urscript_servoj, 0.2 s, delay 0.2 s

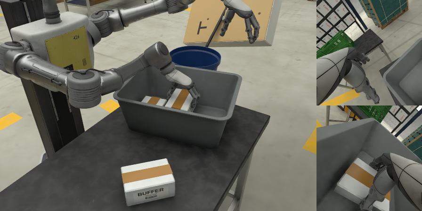R joints 87 21 -79 101 50 -81 88, 626 149 837, 0 0 -100, 97 23 0, 94, tips 9 -12 131, 25 98 135, 7 98 136, -10 98 131. L joints 91 62 -58 85 76 -85 43, 766 299 1096, 0 0 -100, -100 -1 0, 104, tips 9 10 133, 25 -112 135, 6 -113 135, -11 -113 131. Torso joints 544. Camera 1107 -702 1474, -48 67 -56, 82 57 -3
servoj([1.5266, 0.3700, -1.3788, 1.7643, 0.8759, -1.4203, 1.5413]) # right
rq_move(25) # right
set_thumb([0.009, -0.012, 0.131]) # right
set_index([0.025, 0.098, 0.135]) # right
set_middle([0.007, 0.098, 0.136]) # right
set_ring([-0.010, 0.098, 0.131]) # right
servoj([1.5957, 1.0757, -1.0048, 1.4749, 1.3202, -1.4758, 0.7469]) # left
rq_move(0) # left
set_thumb([0.009, 0.010, 0.133]) # left
set_index([0.025, -0.112, 0.135]) # left
set_middle([0.006, -0.113, 0.135]) # left
set_ring([-0.011, -0.113, 0.131]) # left
set_torso([0.544])

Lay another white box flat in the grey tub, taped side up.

servoj([1.5190, 0.3677, -1.3834, 1.7624, 0.8669, -1.4165, 1.5427]) # right
rq_move(22) # right
set_thumb([0.009, -0.012, 0.130]) # right
set_index([0.025, 0.099, 0.136]) # right
set_middle([0.007, 0.099, 0.136]) # right
set_ring([-0.010, 0.099, 0.131]) # right
